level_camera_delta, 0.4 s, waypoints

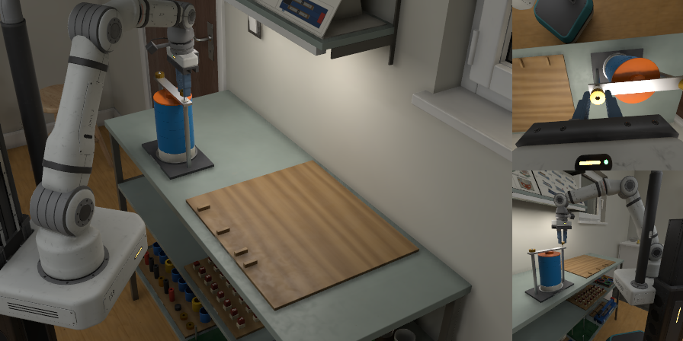R -204 822 1690, 0 100 1, -51 -1 86, 27. Base. Camera 1099, 0 54 84, 100 0 0

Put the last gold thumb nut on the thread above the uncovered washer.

R499510500500499500473 B500500500
